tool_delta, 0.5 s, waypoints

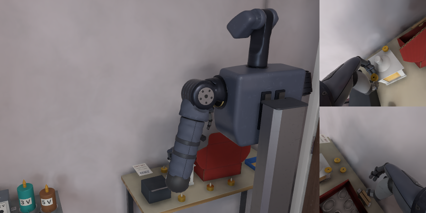R 259 680 1631, 0 100 0, -72 0 70, 29, tips 15 25 125, 24 69 126, 6 69 125, -10 40 66, -21 39 60. L 100 805 1412, 1 100 0, 45 -1 -89, 27, tips 15 -26 124, 23 -68 126, 7 -68 125, -10 -40 66, -21 -39 59. Camera 1721, 0 33 95, 100 0 0

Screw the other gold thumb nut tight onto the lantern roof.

R500501500500500500499t500500500i500500500m500500500r500500500l500500500 L498500501500499492494t500496500i500506500m500505500r500500500l500501500
